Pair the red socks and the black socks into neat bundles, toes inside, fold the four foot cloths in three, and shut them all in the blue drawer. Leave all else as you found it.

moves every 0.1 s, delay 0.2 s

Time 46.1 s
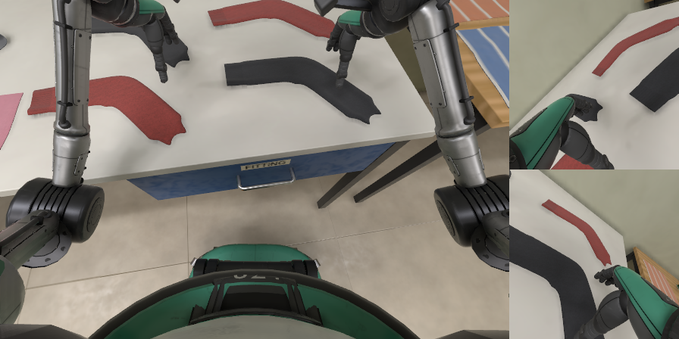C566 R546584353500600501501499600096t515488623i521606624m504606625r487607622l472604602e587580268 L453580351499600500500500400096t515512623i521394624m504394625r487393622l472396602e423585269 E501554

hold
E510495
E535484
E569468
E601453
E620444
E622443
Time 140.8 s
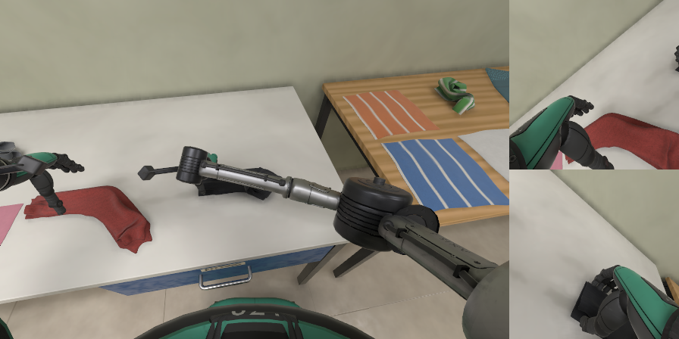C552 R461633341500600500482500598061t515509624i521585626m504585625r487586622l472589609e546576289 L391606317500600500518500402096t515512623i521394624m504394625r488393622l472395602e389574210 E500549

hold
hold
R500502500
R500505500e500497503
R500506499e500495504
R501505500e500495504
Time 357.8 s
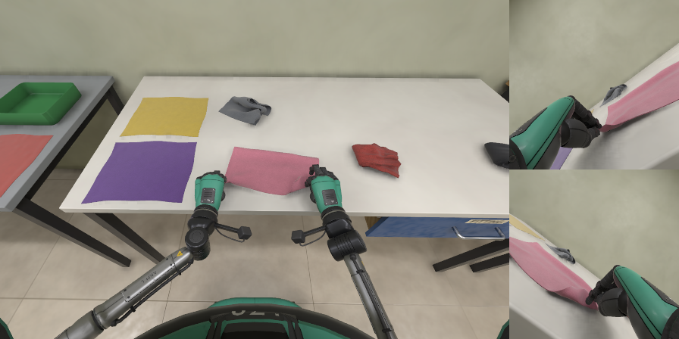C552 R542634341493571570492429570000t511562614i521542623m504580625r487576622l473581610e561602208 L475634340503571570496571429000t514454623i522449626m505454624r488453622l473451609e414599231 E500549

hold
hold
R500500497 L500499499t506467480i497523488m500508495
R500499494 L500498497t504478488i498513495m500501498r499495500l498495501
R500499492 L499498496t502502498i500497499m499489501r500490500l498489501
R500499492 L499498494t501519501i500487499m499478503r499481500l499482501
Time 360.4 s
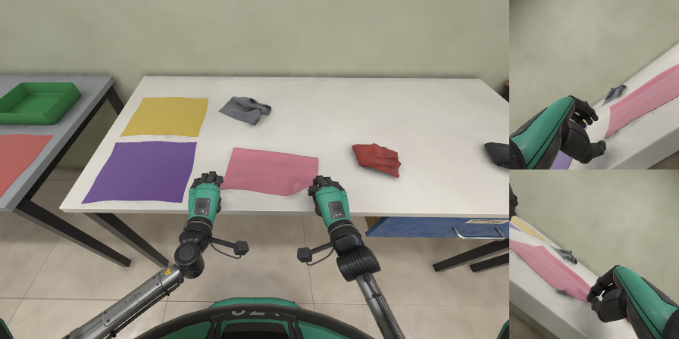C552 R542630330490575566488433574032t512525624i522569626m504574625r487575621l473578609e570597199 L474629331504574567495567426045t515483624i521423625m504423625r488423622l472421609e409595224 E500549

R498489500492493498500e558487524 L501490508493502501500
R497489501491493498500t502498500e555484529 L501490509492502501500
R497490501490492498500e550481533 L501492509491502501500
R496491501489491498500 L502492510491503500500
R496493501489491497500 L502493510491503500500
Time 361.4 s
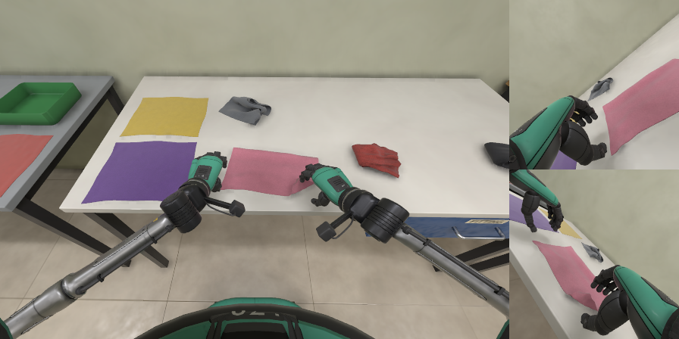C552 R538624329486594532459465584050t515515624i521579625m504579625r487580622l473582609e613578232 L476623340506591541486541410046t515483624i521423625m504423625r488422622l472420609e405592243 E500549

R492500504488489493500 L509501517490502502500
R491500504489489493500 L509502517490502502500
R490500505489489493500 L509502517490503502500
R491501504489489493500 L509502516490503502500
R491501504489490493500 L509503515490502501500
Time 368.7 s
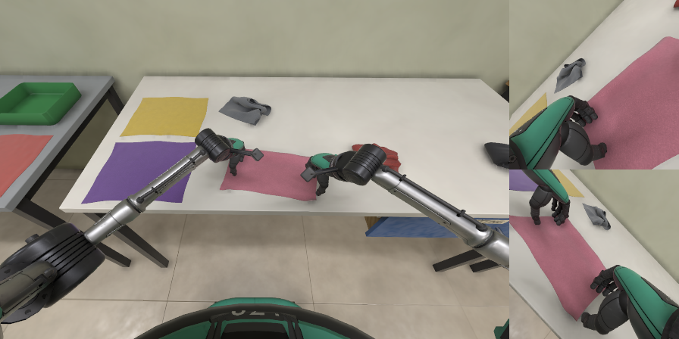C552 R544627340501600498485502599046t515516624i521577625m504578625r487578622l473580609e606581255 L485637359500600500477500403046t515483624i521423625m504423625r488422622l472420609e423589271 E500549

R498509517501511500500
R498513515500510500500
R499514512500508499500
R499509507501504499500
R500503502
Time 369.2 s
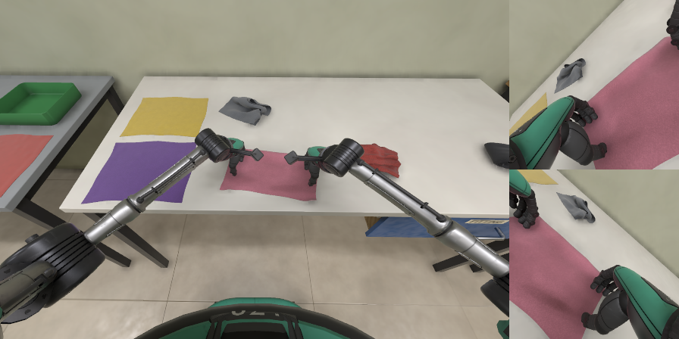C552 R543632349500600499507501600046t515516624i521577625m504578625r487578622l473580609e597586260 L485637359500600500477500403046t515483624i521423625m504423625r488422622l472420609e423589271 E500549

hold
R500499499500500500500
hold
R500500500
R500502500 L500500500
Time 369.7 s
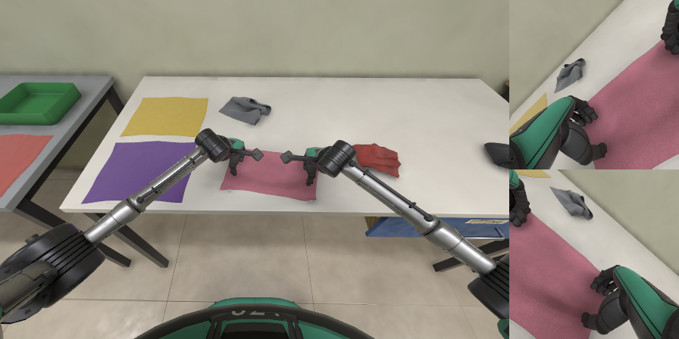C552 R543634350500600500509500600046t515516624i521577625m504578625r487578622l473580609e596586260 L485637359500600500477500403046t515483624i521423625m504423625r488422622l472420609e423589271 E500549

R500505500
R500506500 L500501500
R500505500
R500503500 L500501500
hold
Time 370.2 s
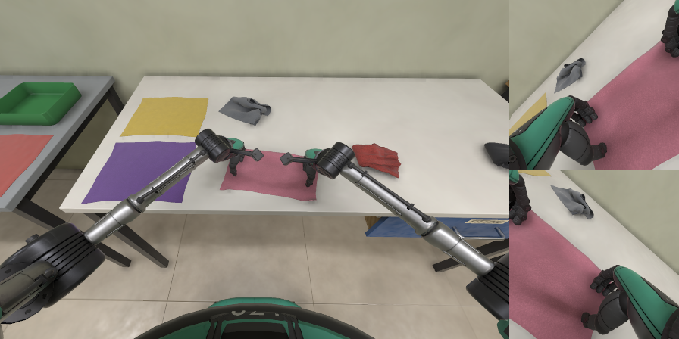C552 R543636350500600500509500600046t515516624i521577625m504577625r487578622l473580609e596587260 L485637359500600501477501403046t515483624i521423625m504423625r488422622l472420609e423589271 E500549

Ri500501500
hold
Rt500503500i500498500m500498500r500497500l500497500 Lt500496500i500503500m500502500r500503500l500503500
Rt500505500i500495500m500495500r500494500l500495500 Lt500494500i500505500m500504500r500505500l500505500
Rt500505500l500495500 Lm500504500r500505500
Rt500504500i500495500m500496500r500494500l499495500 L500501500t500496500i500505500m500504500r500505500l500505500
Rt500504500i500496500m500496500r500494500l499495500 Lt500496500i500505500m500504500r500505500l500505500
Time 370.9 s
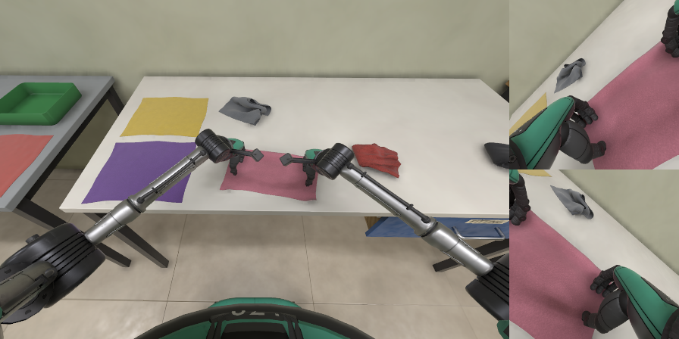C552 R543636350500600501509499600037t515521624i521573625m504573625r488572622l473575609e596587260 L485637359500600501477501403036t515478624i521427625m504426625r488427622l472425609e423589271 E500549

Rt500504500i500496500m500496500r500494500l500495500 Li500505500m500504500r500505500l500505500
Rt500504500i500495500m500496500r500494500l500495500 Lt500496500i500505500m500504500r500505500l500505500
Rt500505500m500496500r500494500l500495500 Lt500496500i500505500m500504500r500505500l500505500
Rt500505500i500495500m500496500r500494500l500495500 Lt500496500i500506500m500504501r500505500l500505500
Rt500505500i500495500m500496500r500494499l500495500 Lt500496500i500506500m500504501r500505500l500505500
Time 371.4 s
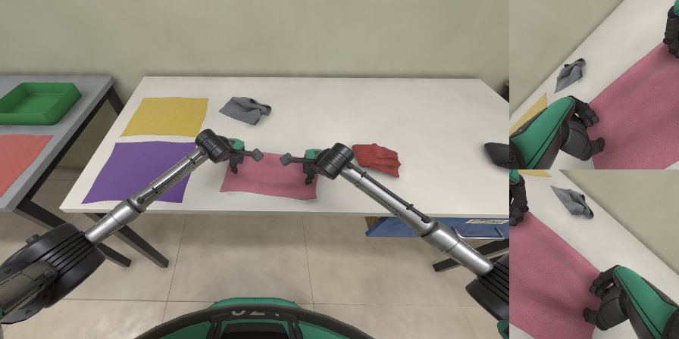C552 R543636350500600501509499600026t515527625i521567625m504567625r487562622l472566609e596587260 L485637359500600501477501403024t515472624i521433626m504433625r488435622l472433609e423589271 E500549

Rt500505500i500495500m500496500r500494499l500495500 Lt500496500i500506500m500505500r500505500l500505500
Rt499505500i500495500m500496500r500494500l500495500 Lt500496500i500507500m500505500r500505500l500505500
Rt499505500i500494500m500496501l500495500 Lt500496500i500507500m500505500r500505500l500506500
Rt499506500i500494500m500496501r500495500l500495500 Lt500496500i500507499m500505500r500506500l500506500
Rt500506500i500493500m500495500r500494500l500495500 Lt499495500i500508499m499505500r500506500l500506500
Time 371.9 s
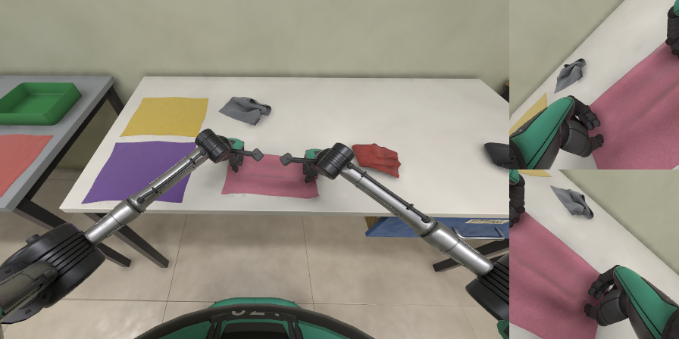C552 R543636350500600501509499600014t515533625i521562626m504562625r487554622l472559609e596587260 L486637359500600501477501403011t516467624i521441626m505440625r488443622l472441609e423589272 E500549

Rt500506499i500493499m500494499r500494500l500495500 Lt499495500i500507499m499505500r500506500l500506500
Rt500507499i500492499m500494499l500495500 Lt500495500i500506499m500505500r500506500l500506500
Rt500506500i500492499m500495500l500495500 Lt500495500i500506499m500505500
Rt500505500i500494499m500495500 Lt500494500m500505500
Rt500506500i500498499m500495500 Lt500493499m500505500
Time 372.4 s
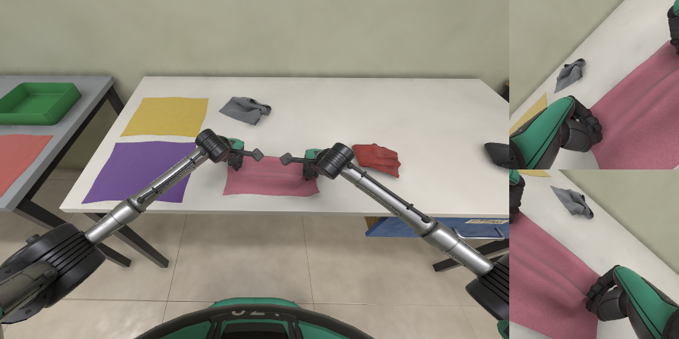C552 R543635351500600501509499600000t515539625i521554627m504554626r487547622l472550609e596587260 L486637359500600501477501403000t515461625i521450625m504448626r488452622l472451610e423589272 E500549

Rt500502499m500493499 Lt500492499m500505500
Rt501511496i499492498m500496498l500499500 Lt501489496i499505498m500503498
Rt502529489i498483494m501491496 Lt503474489i498514494m501506496
Rt505542480i497476489m501489493 Lt505463480i497521490m501509495
Rt505543477i498476488m501487493 Lt507462478i498523488m501509495
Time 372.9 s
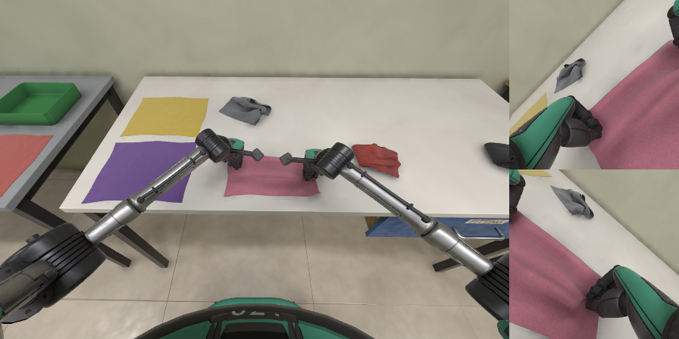C552 R543636350500600500509500600000t514546624i520550625m504549625r487547622l472549609e596587260 L486637359500600501477501403000t513455624i520449626m504452624r488452622l472451609e423589272 E500549

Rm502491494 Li498524488
Ri497478488m502489494 Lt507466480
hold
Rt507534480
Ri497479489
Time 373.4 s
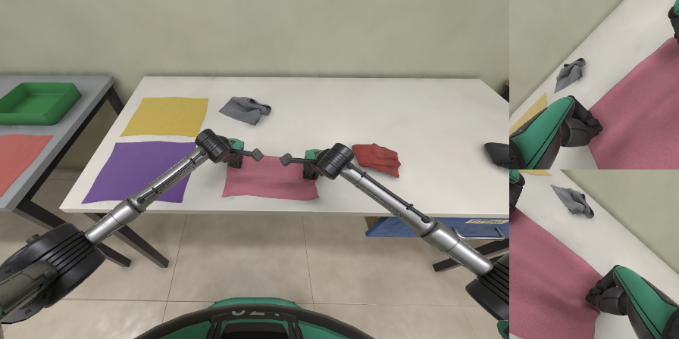C552 R543636350500600500509500600000t512552622i521547625m502548624r487547622l472549609e596587260 L485637359500600501477501403000t513451623i521451625m502453624r488453622l472451609e423589271 E500549

Rm503489495
hold
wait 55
R500499500 L500499500
R500497500t505524487i497485493m500495496r499505501l499505501 L500497500t506476486i498515493m502503497r499496501l499496501
R500496500t502496499i499506500m500509501r499518502l497517502 L500495500t503503499i500495500m501488502r498485502l497483502
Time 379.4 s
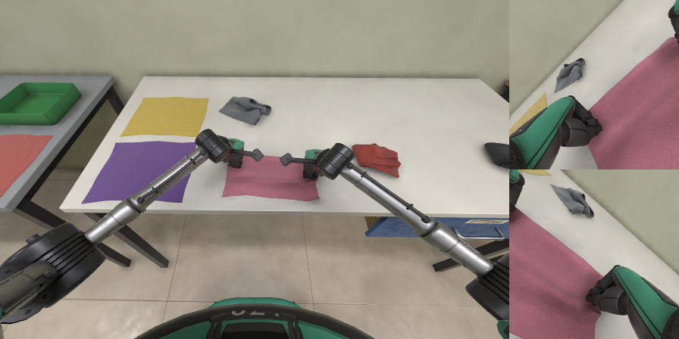C552 R543636350501600500509500600000t514552623i522549625m504549625r487547622l472549609e596587260 L485637359500600500477500403000t513451623i521451625m502453624r488453622l472451609e423589271 E500549

R500494500t502473502i501525501m499528501r499527502l499529501 L500494500t503523502i500475501m501471502r499472500l499470500
R500494500t501463503i499530501m499529501r501524500 L500493499t502534502i501473499m500475501r501473499
R499494500t502466504i500522501m500523501r502512498 L500494499t501530501i500479499m501481499
R499496499t500481500i498512499m501509499r501508498l502508498 L500496499i499490499m501491499r501492499l502493499
R499498499501499500500i499505499r500505499 L500498499500499500500t500506500i499496500
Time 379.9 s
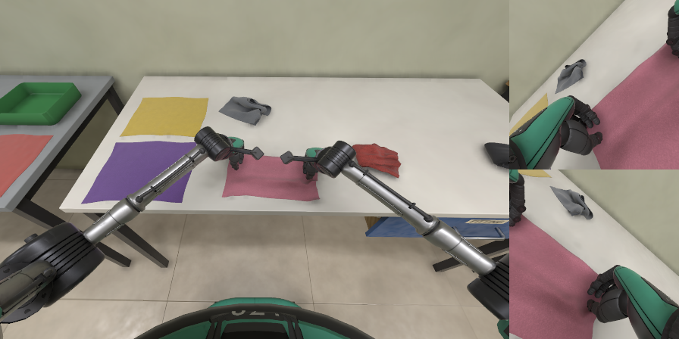C552 R543634350500600500509500600035t515525625i522574626m503576626r487575623l471577611e596586260 L485634358500600501477501403036t515477625i522425626m503426626r487424622l471422610e423589272 E500549

R500500498 L500499497501498500500
R499500498502498500500 L500499496502498500500
R499500497502497500500 L499500495502498499500
R499500497502497500500 L499500493502498499500
R500500497 L499500493502498500500
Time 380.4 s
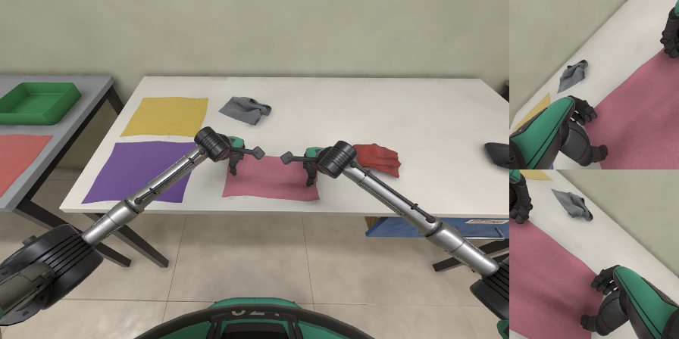C552 R542633349500600503506497600053t515513624i521581625m504581625r487581622l473583609e597586259 L485634357501600503480503402053t515487625i521419626m504419625r487419622l472417609e422589270 E500549

R499500497502498500500 L500500493501498500500
R499500497 L500500493501498500500
R499500497501498500500 L499500493501498500500
R500500498 L499500494501498500500
R500500498501499500500 L500501495
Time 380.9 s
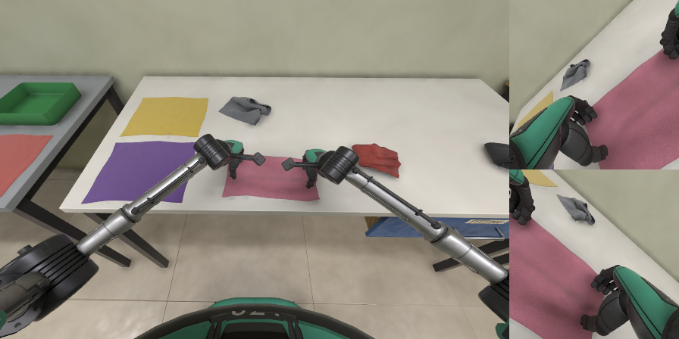C552 R542633348500600505503495600053t515513624i521581625m504581625r487581622l473583609e599586257 L485634354501600505483505402053t515487625i521419626m504419625r487419622l472417609e420591267 E500549

L500500497
hold
R500500500
hold
L500500500
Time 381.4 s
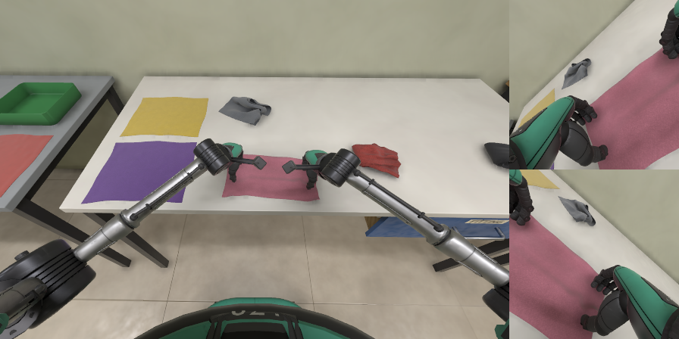C552 R542633347500600506502494600053t515513624i521581625m504581625r487581622l473583609e599586256 L485634352501600506485506401053t515487625i521419626m504419625r487419622l472417609e420592265 E500549

R500503500 L500503500
R500505500 L500506500
R500507500 L500508500
R500506500 L500507500
R500504500 L500505499
hold
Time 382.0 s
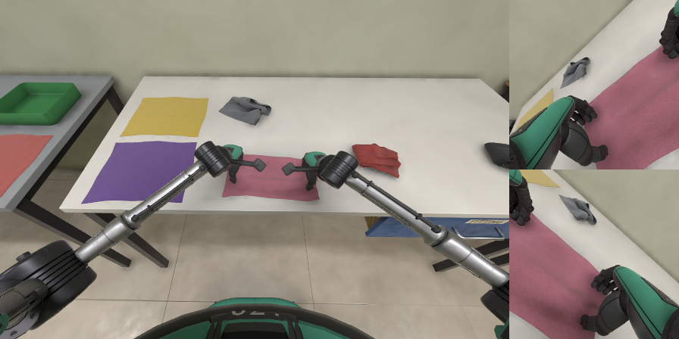C552 R542635348500600506502494600053t515513624i521581625m504581625r487581622l473583609e599586256 L485637352501600506485506401053t515487625i521419626m504419625r487419622l472417609e421592265 E500549

hold
R500502500
Lt500501500
R500503500499500500500
R500503500498500500500 L500503500499500500500
R500503500497500500500 L500503501498500500500
R500503500497500500500 L500504501497500500500
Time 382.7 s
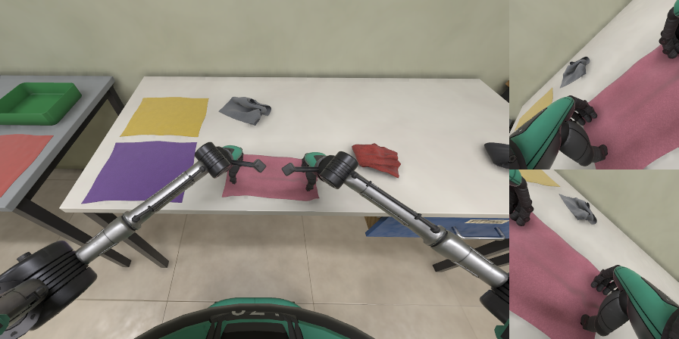C552 R542636348500600505502495600053t515513624i521581625m504581625r487581622l473583609e599586257 L485637352501600505485506401052t515487624i521419626m504419625r487419622l472417609e421592265 E500549

R500503500 L500503500t500501500
Rt501499500
Lt501501500
Rt501499500
Rt500503500i500497500m500498500r500497500l500497500 Lt500498500i500503500m500503500r500503500l500502500
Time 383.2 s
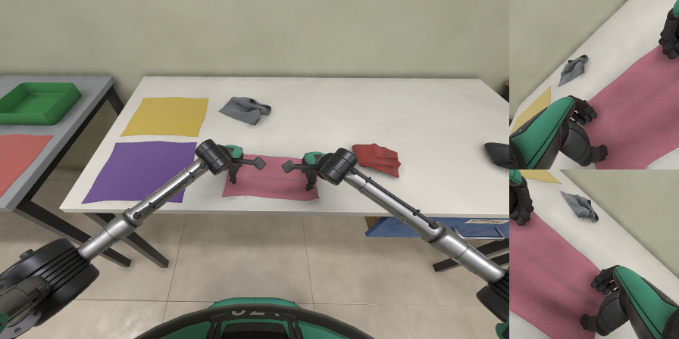C552 R542636348500600502502498600053t515513624i521581625m504581625r487581622l473583609e598586258 L485637352501600503484503401053t515487624i521419626m504419625r487419622l472417609e421592266 E500549

Rt500509500i500492500m500492500r500491500l500491500 Lt500492500i500508500m500508500r500508500l500507500
Rt500504500i500495500m500495500r500495500l500495500 Lt500498500i500502500m500502500r500506500l500506500
R500503500t501515498i500493499r500496500l500496500 Lt501483498i500507499m500503499r500505500l500505500
Rt503529492i499485497m500494498r500497500l500497500 Lt503469492i500515497m500507498r500503500l500504500
Rt504538486i499480495m500490497 Lt504461487i500521495m500511498r500503500
Rt503528489i499482496m500489498r500495500l500495500 Lt503471488i500518495m500511498r500506500l500505500
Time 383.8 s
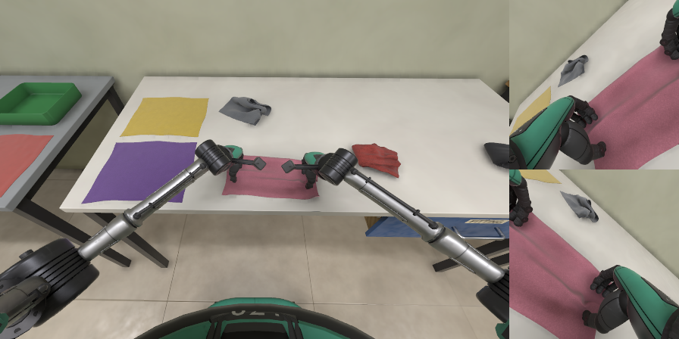C552 R542636348500600502502498600017t517538620i521566624m504572624r487572622l473574609e598586258 L485637352501600502484503401016t516462620i521434624m504429624r487427622l473426609e421592266 E500549

Rt501513495i500489497m500491499r500493500l500493500 Lt501489496i500510497m500509499r500508500l500507500
Rt500503500i500491498m500495500r500493500l500493500 Lt500499501i499506499m500504500r500508500l500508500
Rt499498503i500494500m500497501r500494500l500494500 Lt499505503i499504500m500501501r500506500l500507500
Rt499493504i500496500m500498501r500496500l500496500 Lt499508504i500503500m500500501r500505500l500505500
Rt498492504i500497500r500496500l500496500 Lt499509505i500501501m500500502l500504500
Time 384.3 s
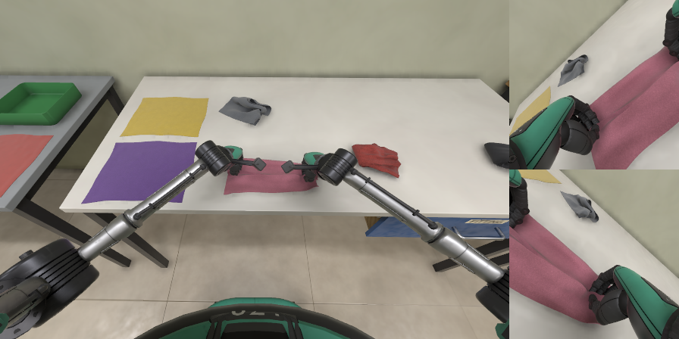C552 R542636348500600502502498600002t517547618i521562624m504565624r488564622l473566609e598586258 L485637352501600503484503401000t517452618i521439624m504438623r487437622l473435610e421592266 E500549

Rt499493503r500496500l500496500 Lt499508503i500499501m500499501r500502500
Rt499494503i500500501 Lt499506502m500499501r500502500l500502500
Rt500495502i500501501m500500501 Lt499504502r500502500l500502500
Rt500497501 Lt500503501i500498501
Rr500499500l500499500 Lt500503501m500499501
